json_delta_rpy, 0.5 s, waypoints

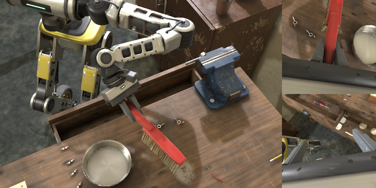R 328 -84 1114, 11 74 -66, 99 -6 10, 110. L 363 461 967, 35 62 -70, 87 -50 -1, 22. Camera 852 630 1862, -53 -17 -83, -32 95 1

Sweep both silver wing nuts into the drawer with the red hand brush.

{"right": {"position": {"x": 0.0, "y": -0.2, "z": 0.0}}, "left": {"position": {"x": 16.8, "y": 14.6, "z": 3.0}, "rotation": {"roll": 0.2, "pitch": -0.6, "yaw": 15.4}, "grip": 0.00}}
